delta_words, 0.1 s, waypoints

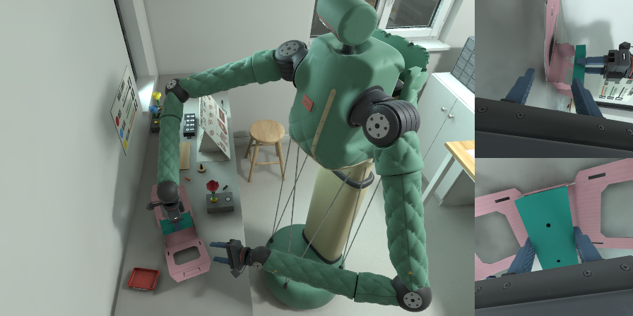R -279 1151 799, 1 100 0, -37 0 93, 57. L -104 1170 668, -89 33 32, -17 -88 44, 60. Base. Camera 1244, -1 69 72, 100 1 0

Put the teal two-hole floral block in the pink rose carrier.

R down 20 close 5 L near 1 tipaway 0 B500500500
